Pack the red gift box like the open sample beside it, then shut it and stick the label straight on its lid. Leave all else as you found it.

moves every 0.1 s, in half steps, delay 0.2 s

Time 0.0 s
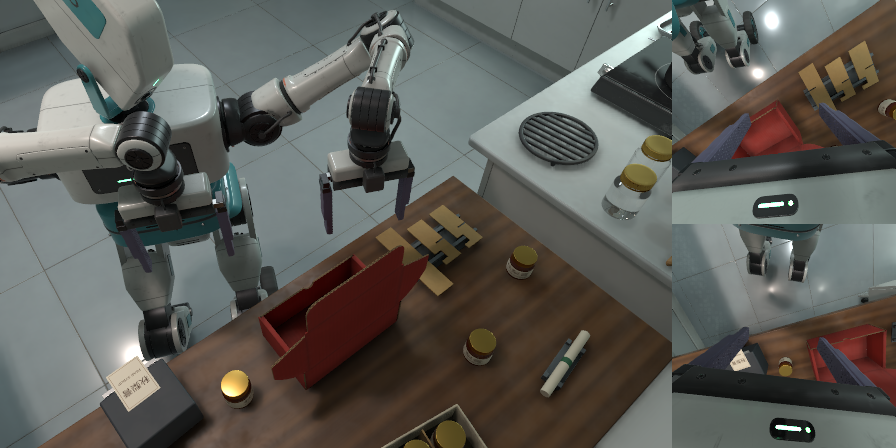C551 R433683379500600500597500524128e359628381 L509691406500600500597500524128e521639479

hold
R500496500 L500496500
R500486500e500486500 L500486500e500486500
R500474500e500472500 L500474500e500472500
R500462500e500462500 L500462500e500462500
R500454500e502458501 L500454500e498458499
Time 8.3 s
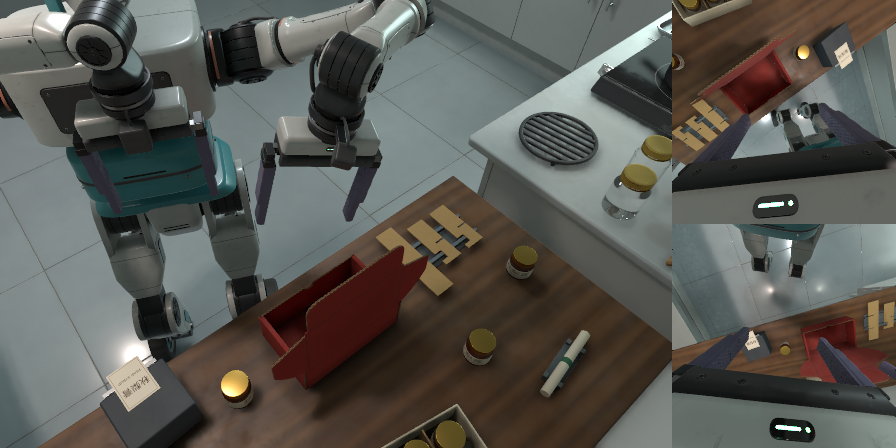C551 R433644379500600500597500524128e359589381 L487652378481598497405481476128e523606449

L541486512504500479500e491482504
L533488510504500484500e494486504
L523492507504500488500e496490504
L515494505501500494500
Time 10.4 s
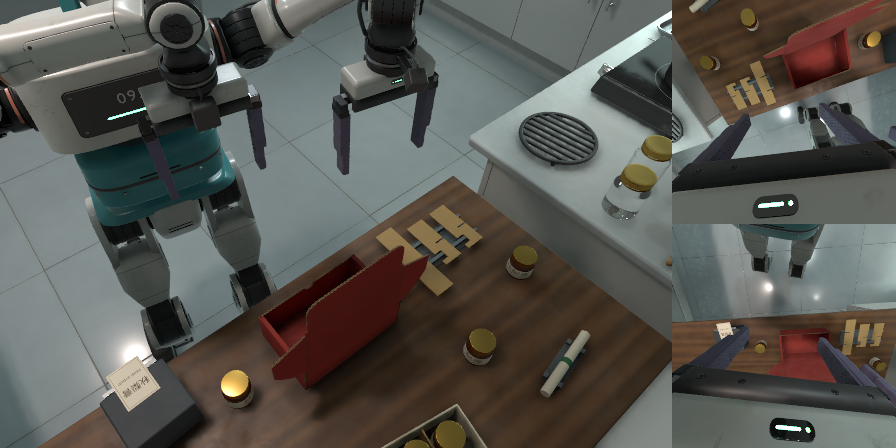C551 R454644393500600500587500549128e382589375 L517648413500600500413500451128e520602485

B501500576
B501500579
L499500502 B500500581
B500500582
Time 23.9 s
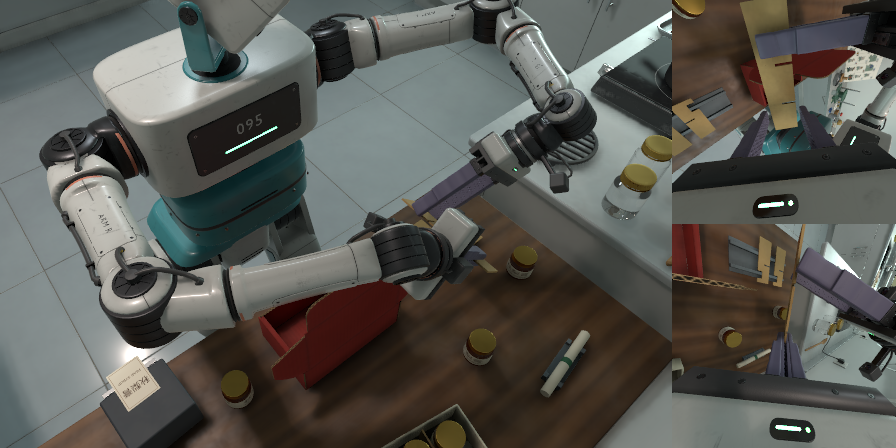C551 R554673373557568546553426542002e441630328 L535668394427567486444429457058e569626477

R473480500501518512500 L525498512482528487500
R461472498500526518500 L522506513482530487500
R454470497501528521500 L520512514484530488500
R453472499502530523500 L517518515484532488500
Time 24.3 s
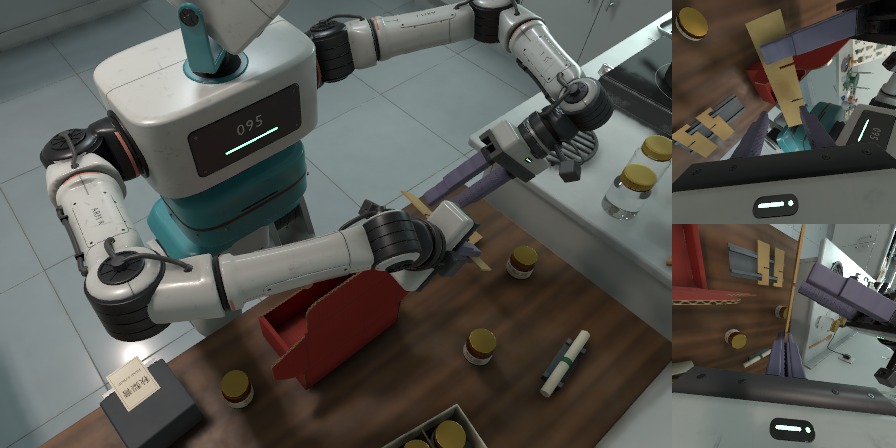C551 R549669373557572540563431535002e438622327 L541667397431572491431431478058e569626476

R452470498503532521500 L515522514483532489500
R453468499502532519500 L513522513483532489500
R453470499502530519500 L512524512483532489500
R453470501503530521500 L510524512483532489500
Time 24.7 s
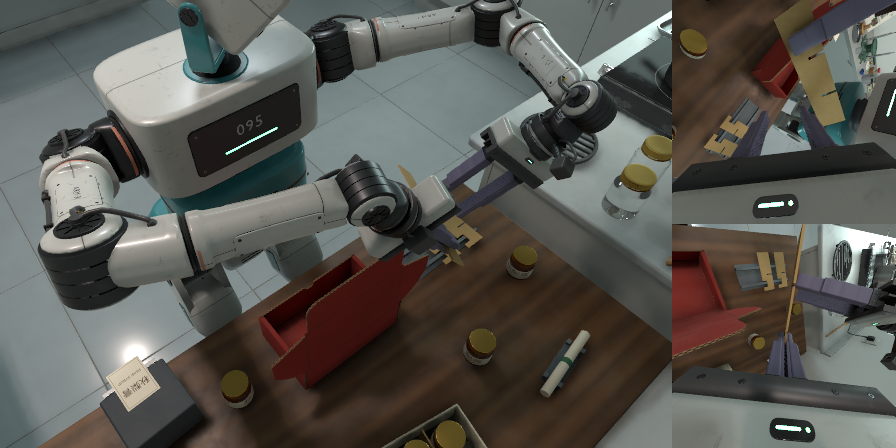C551 R539662373554580527579441517002e431607330 L544672400436577497423436505058e569627474

R453468499504532520500 L510526512485532490500e500500500
R453468499504532520500 L509526513485532490500e500498500
R453470501504532520500 L507524513484532492500
R455470500504530520500 L508526511484532492500
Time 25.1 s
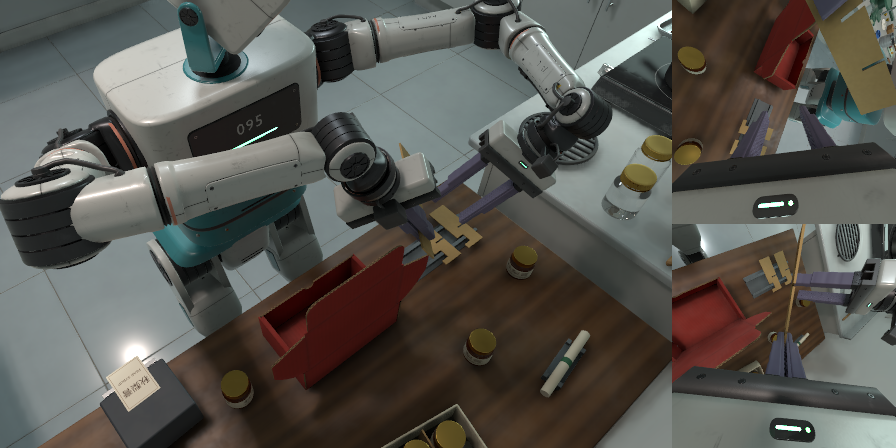C551 R528655373547587517588453496002e427596334 L546677402442581502423444531058e570627474

R455470500504530520500 L508526511484534492500
R453472499504532520500 L507526508486534493500
R453472501502532519500 L507526508486534493500
R453474501504530520500 L506526510486534493500
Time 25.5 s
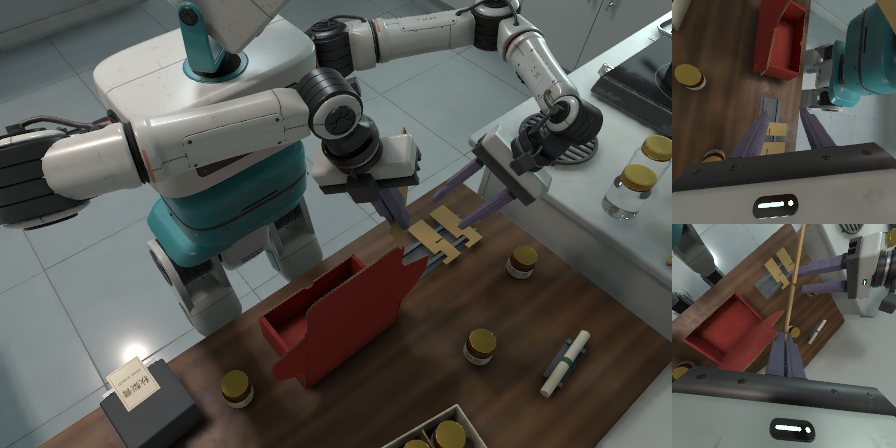C551 R518649373537592510590467473002e423588339 L548683405448585506431454556058e570629474

R453476501504530520500 L506526510486532493500
R452482503504530520500e489472526 L505528507486532493500
R450486502503530521500 L505526507486534493500
R450492502501530521500 L507526508486534493500
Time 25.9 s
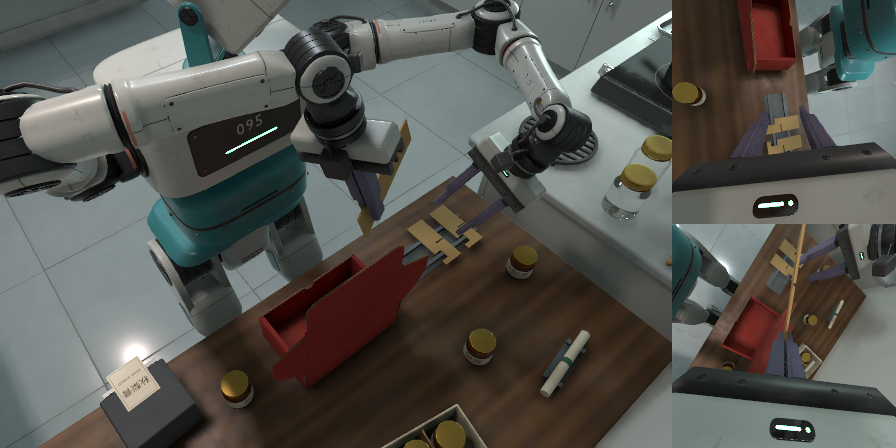C551 R506643373523597504584482449002e420582345 L549690407455589510449466579058e570631475

R449500504501532521500 L508526506486534493500
R454510504501530521500 L506526505486534493500
R459522502501530521500 L506526505486534493500
R470528503500526518500 L506526505487534494500
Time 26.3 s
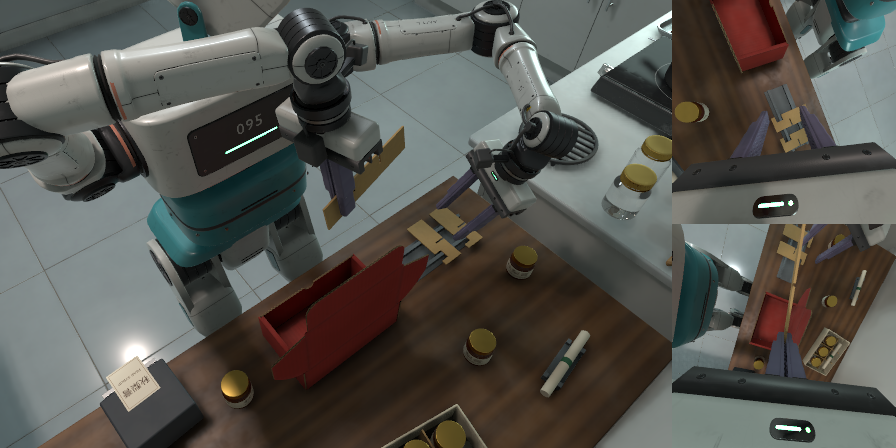C551 R497644374511599501574493433002e419578348 L551694408462592510467476591058e570633476

R483526503497520514500 L506526505487534494500e499500506
R493518501498512508500 L508526506487534494500
R497508501 L508524506488534492500
L506524505488534492500
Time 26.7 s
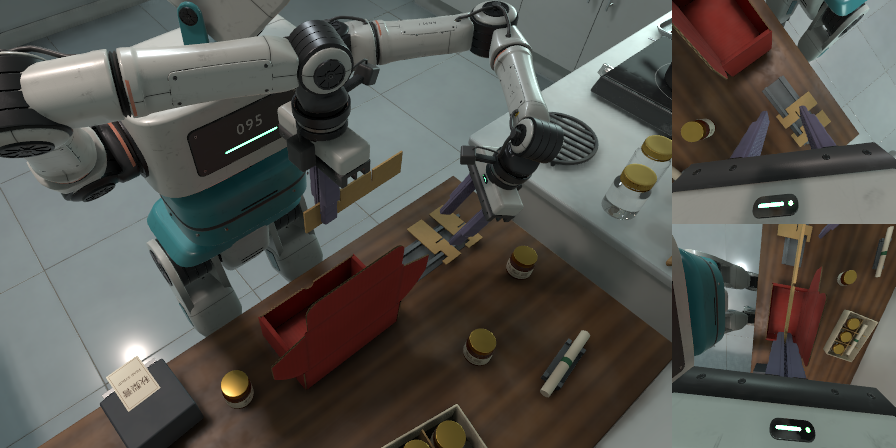C551 R492649374500600500563500422002e421578351 L552700409469595510491487599058e570634478

R501500498500500500500 L507524504488534492500
L509526504488534492500
R500500500 L509526504488536492500
L507524504490536493500
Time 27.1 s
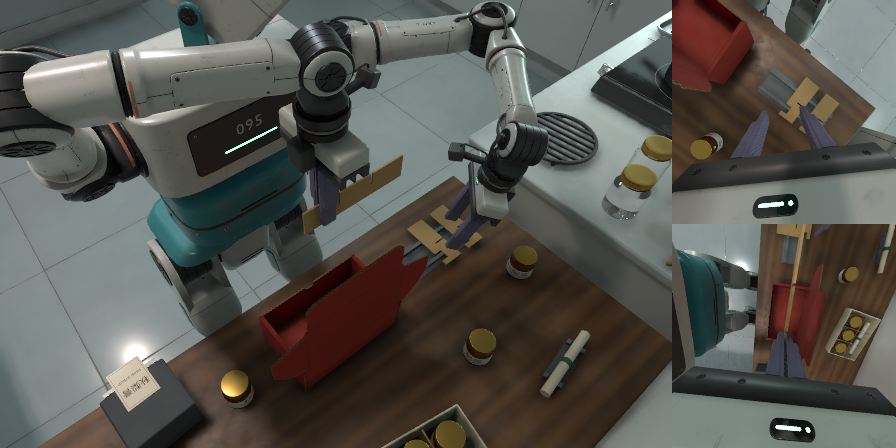C551 R492649374500600500562500422002e421578350 L554706410478597509517495598058e570635480

L508524502490534493500
L510524503491534491500
L509524504491534491500
L508524502491536491500
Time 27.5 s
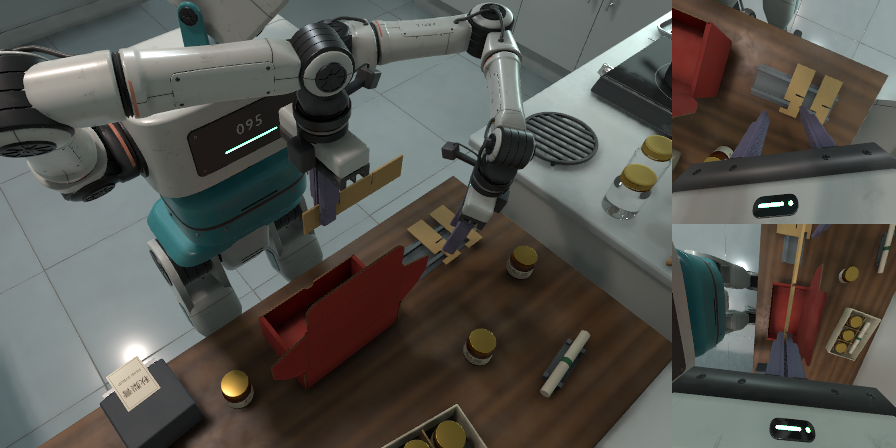C551 R492649374500600500562500422002e421578350 L556711411486599506542500591058e570637481

L508524502492536489500
L506524501492534489500e497500505
L506524501494534490500
L507520499494532490500
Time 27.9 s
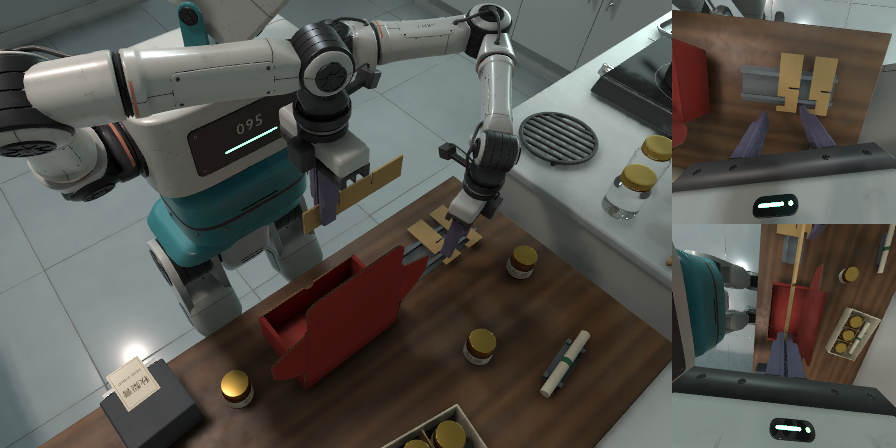C551 R492649374500600500562500422002e421578350 L557717411494600503565502576058e569638483

L504516500495524493500
L502510501497514496500
hold
hold
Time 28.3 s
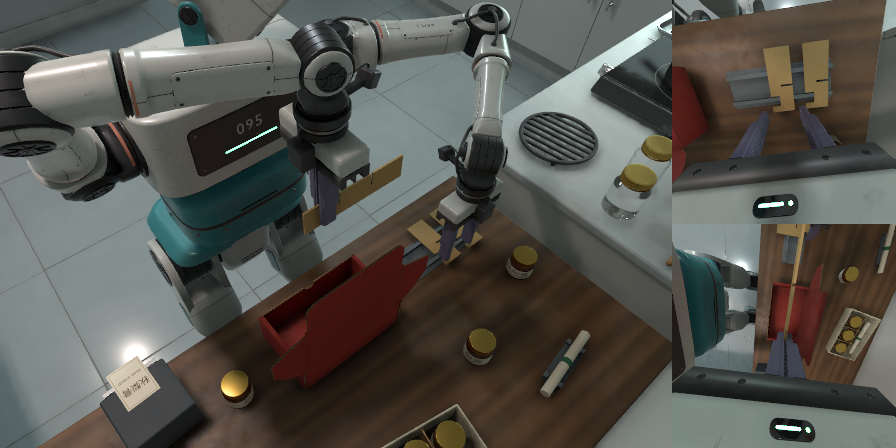C551 R492649374500600500562500422002e421578350 L558720411500600500578500563058e569639485

L500500500500500500500
hold
L500508500
L500520500
L500532500
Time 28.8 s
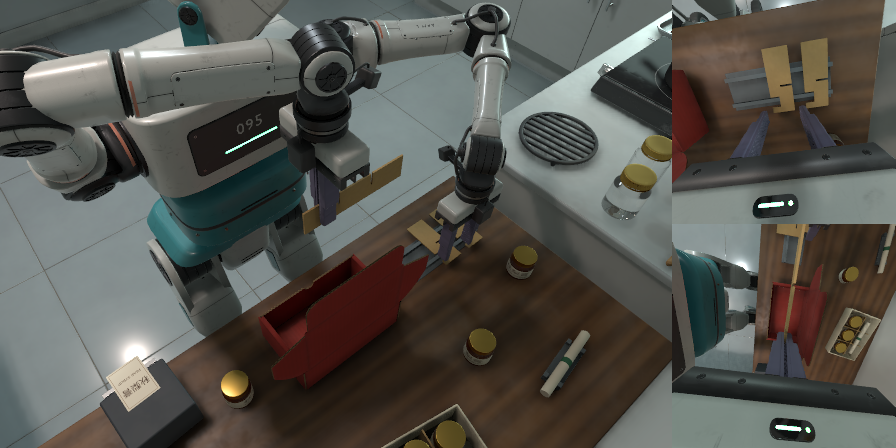C551 R492649374500600500562500422002e421578350 L558721411500600500578500562058e569639485

L500540500
L501538498
L501528498
L500516500
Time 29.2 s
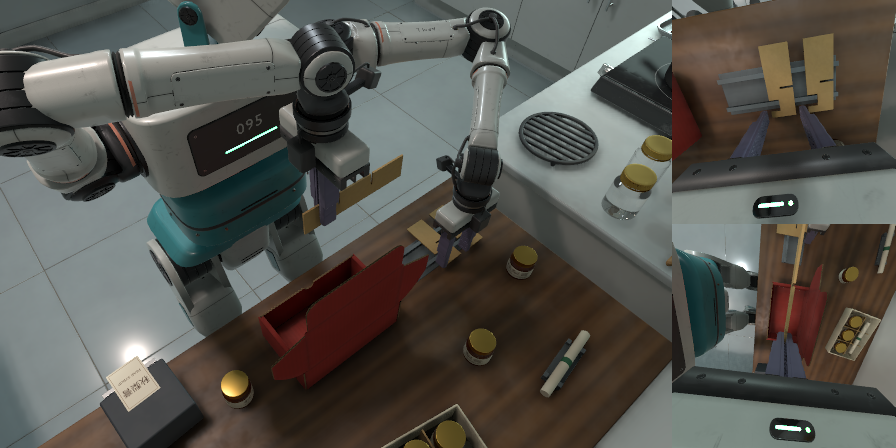C551 R492649374500600500562500422002e421578350 L558728411500600500578500562058e569642483

hold
hold
L500500500500500500479
hold
hold
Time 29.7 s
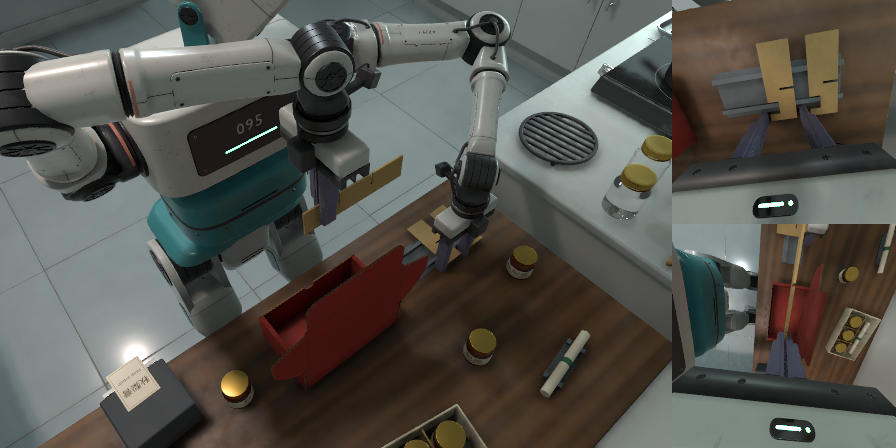C551 R492649374500600500562500422002e421578350 L558731411500600500578500562058e569642483

hold
hold
hold
L500486500
L498468499
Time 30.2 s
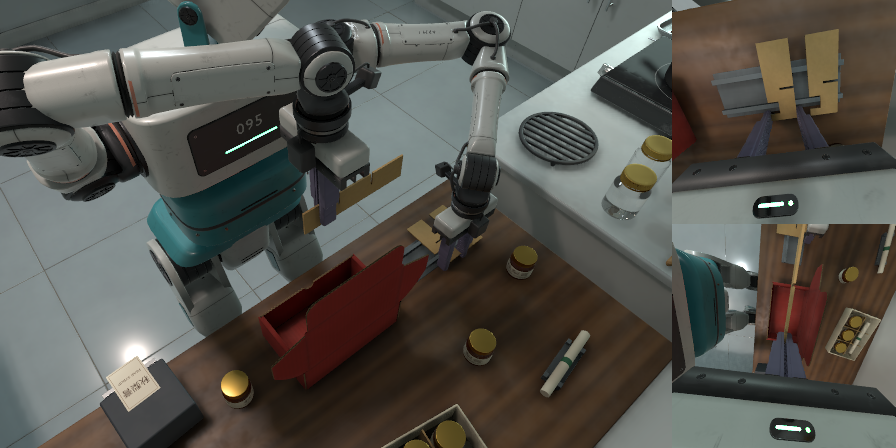C551 R492649374500600500562500422002e421578350 L558731411500600500578500562045e569643483

L494442495496500509500
L487420489488500519500
L480406486485500526500
L474398480483500530500e490478529
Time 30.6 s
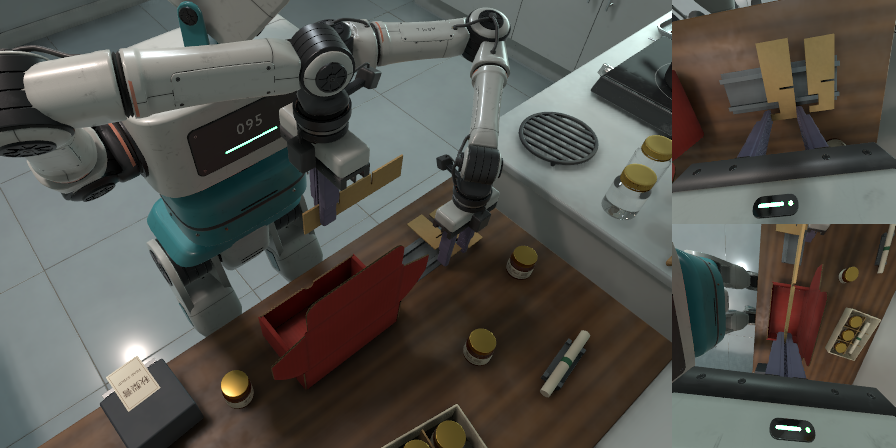C551 R492649374500600500562500422002e421578350 L557719410493600496578508562045e568640487

L472394475481500533500e493478519
L470394474481500533500
L470394474481500533500
L470392476481500533500
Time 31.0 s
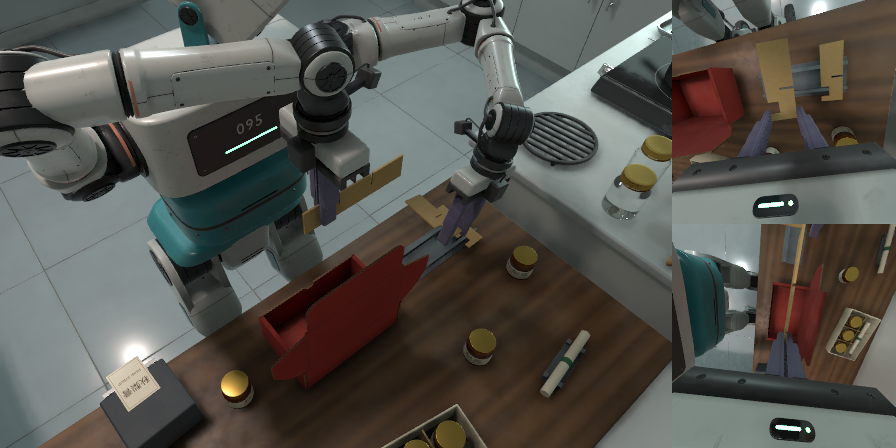C551 R492649374500600500562500422002e421578350 L552699406473595484574531560045e567636492

L472390475480500532500
L472390475478500531500
L470392474479500530500
L469392473479498530500e499486497
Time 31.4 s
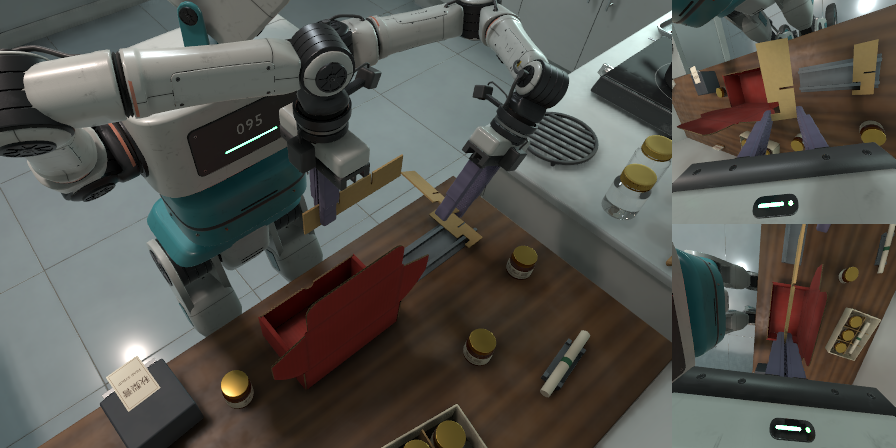C551 R492649374500600500562500422002e421578350 L546675401452583470564556553045e566634493

L467392472478498531500
L466392470476498530500
L459398466476498530500
L452404461475498528500
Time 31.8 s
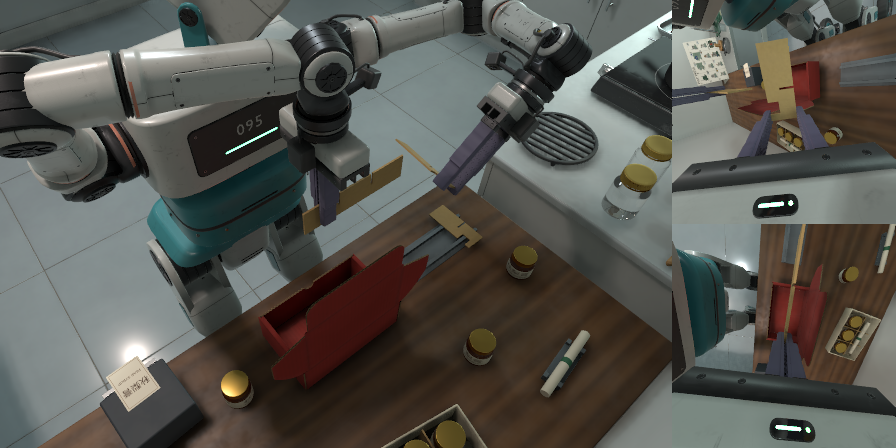C551 R492649374500600500562500422002e421578350 L538648394434561456546579541045e566632493

L443416454475498528500
L432430448475498528500e504498488
L424454442474496530500
L419478438472496529500
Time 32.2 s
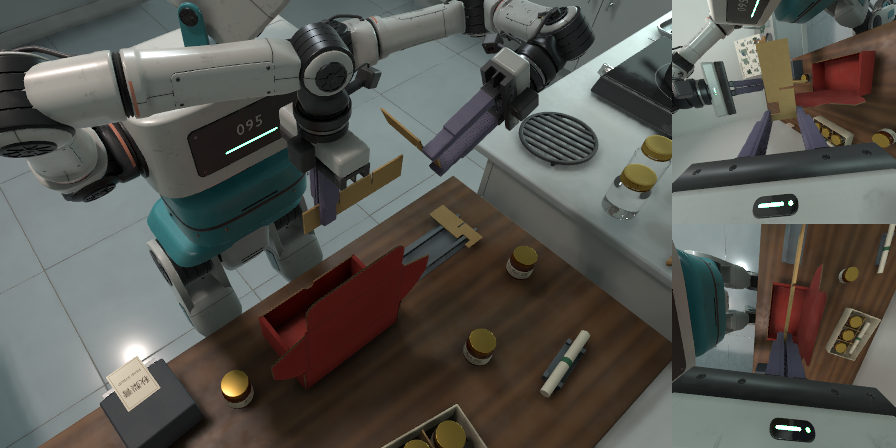C551 R492649374500600500562500422002e421578350 L527631386426541447530591527045e567632490

L418502435473496527500
L423516439476496526500
L439522452480496522500
L458522468486496515500
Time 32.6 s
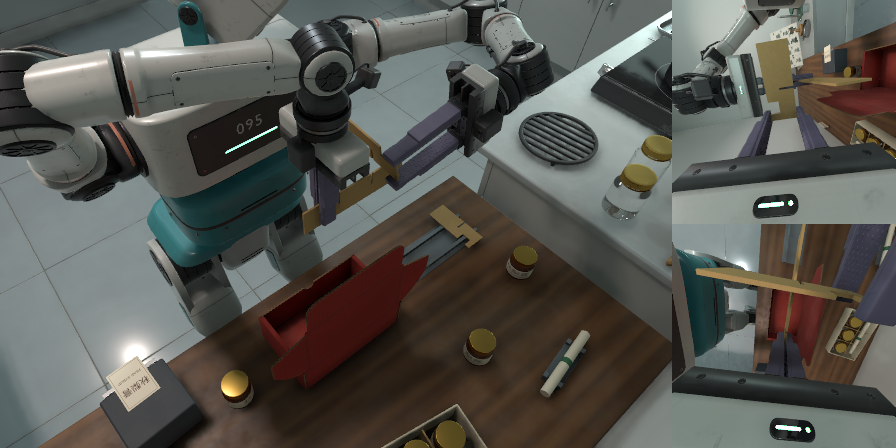C551 R492649374500600500562500422002e421578350 L510627372421514440510599509045e569638484

L479516483492498507500
hold
L500502500
hold
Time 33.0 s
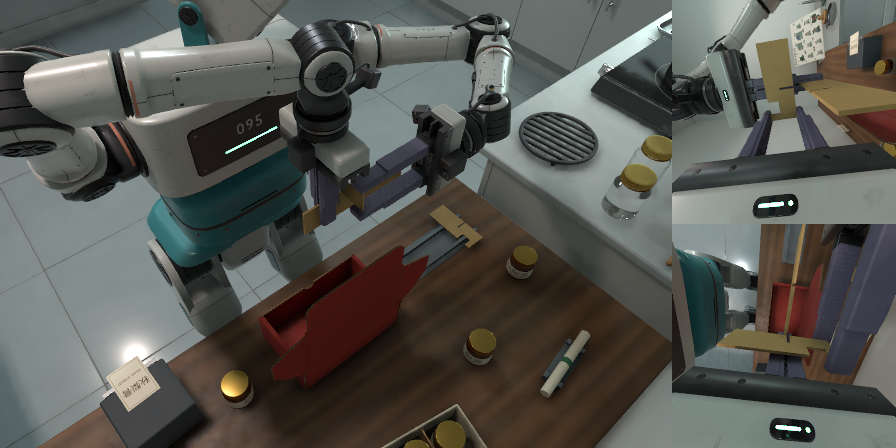C551 R492649374500600500562500422002e421578350 L502631366422500438500600500045e570643481

hold
L500508500497500501500e499516502
L498514499e499524502
L498514499499500502500e499520502
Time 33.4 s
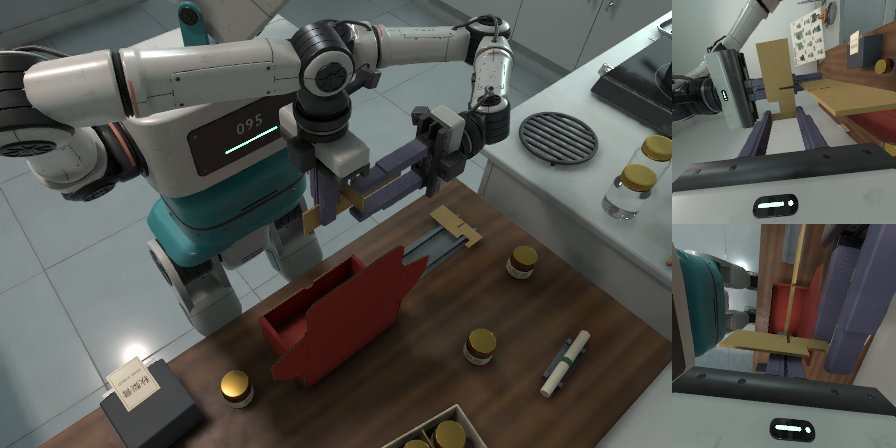C551 R492649374500600500562500422002e421577350 L502632366422500438500600499045e570644481

L500508500499500502500e499512502
L500506500e499512502
L500504500e499510497
L497504501e499512502
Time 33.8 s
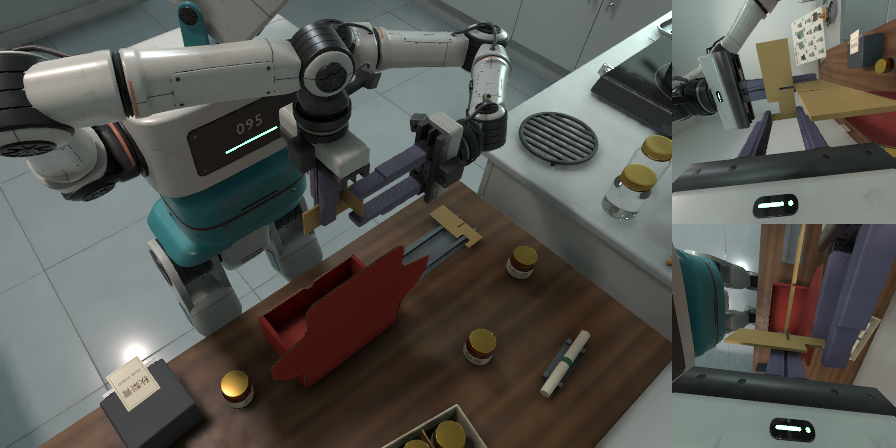C551 R492649374500600500562500422002e421578350 L502633366422498438499600499045e569647481

L496502503e498510499
L496502504e498508499
Le499508502
L496502503
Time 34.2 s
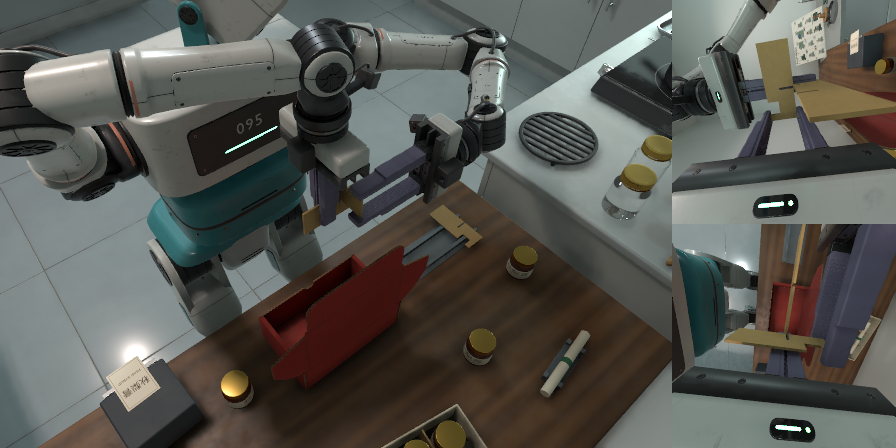C551 R492649374500600500562500422002e421577350 L502634366422498438499600499045e569649481

L496500504
L496500504e498510499
L496500504e498512499
L497502501e499512497
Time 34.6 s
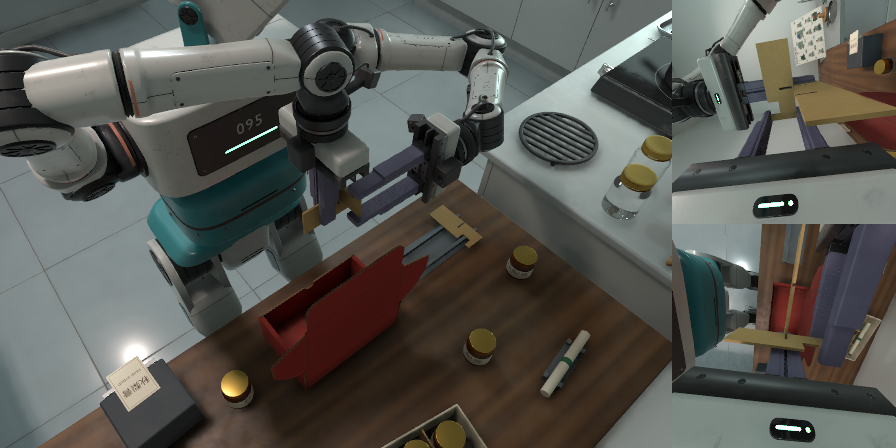C551 R492649374500600500563500422002e421577350 L502634367422498437499600498045e569651481

L500504500e499510497
L501504498e500508500
L501506498e500504500
Le500502500
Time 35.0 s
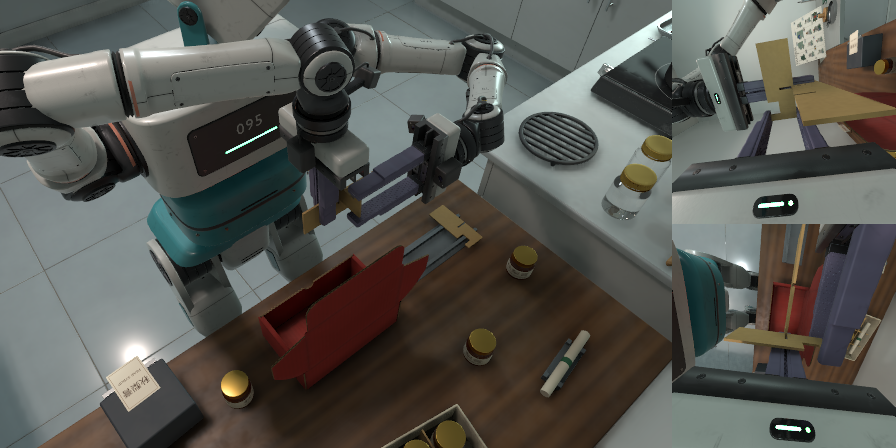C551 R492649374500600500563500422002e421578350 L502634367422498437499600499045e569653481

hold
hold
L502508501
L502514501e497512501
L502518501e496520500
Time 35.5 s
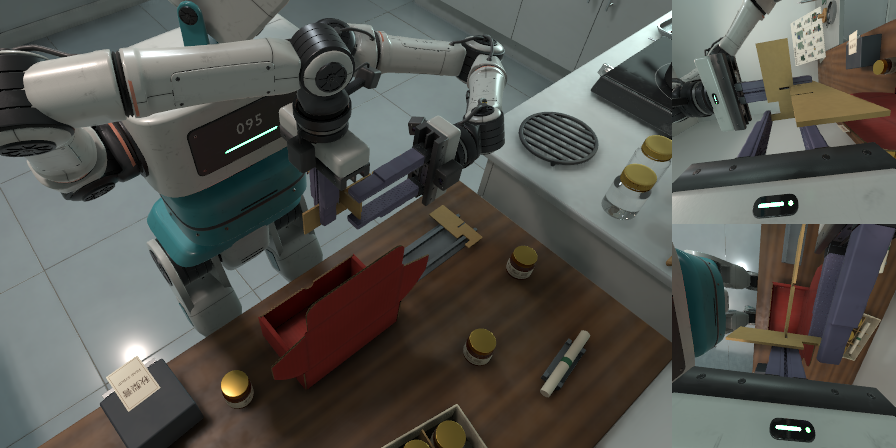C551 R492649374500600500562500422002e421577350 L502635366422498438499600499045e568653481

L502516501e496518500
L500514500e496516503
L500510500e497512501
Le498508499
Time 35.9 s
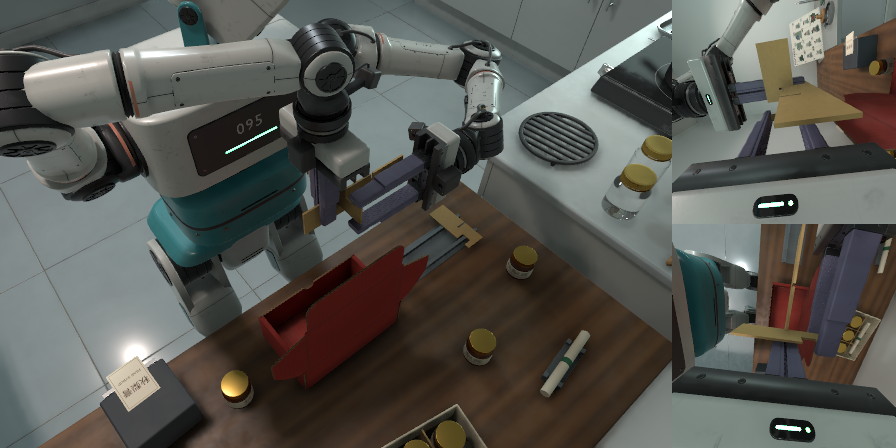C551 R492649374500600500562500422002e421578350 L502639367422498438499600499045e568657481

L504502502
L503502504
L503502504
L503500504
